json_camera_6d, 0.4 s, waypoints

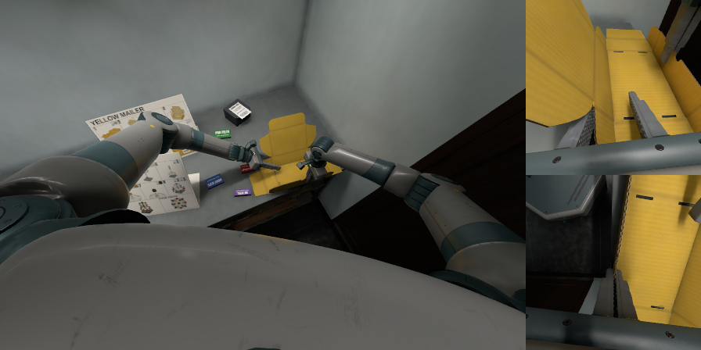R 226 23 915, 1 47 88, -29 -84 46, 2. L 70 -60 970, 81 17 55, 28 72 -63, 54. Base. Camera 874, 0 -45 -90
{"right": {"position": [0.226, 0.023, 0.915], "rotation": [-0.957, 0.258, -0.130, -0.289, -0.842, 0.456], "gripper": 0.002}, "left": {"position": [0.070, -0.060, 0.970], "rotation": [0.511, -0.667, -0.542, 0.277, 0.725, -0.631], "gripper": 0.054}, "base": [0.000, 0.000, 0.000]}

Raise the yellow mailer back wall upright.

{"right": {"position": [0.225, 0.023, 0.915], "rotation": [-0.957, 0.260, -0.128, -0.290, -0.840, 0.458], "gripper": 0.000}, "left": {"position": [0.069, -0.064, 0.975], "rotation": [0.512, -0.667, -0.541, 0.276, 0.724, -0.632], "gripper": 0.000}, "base": [0.000, 0.000, 0.000]}
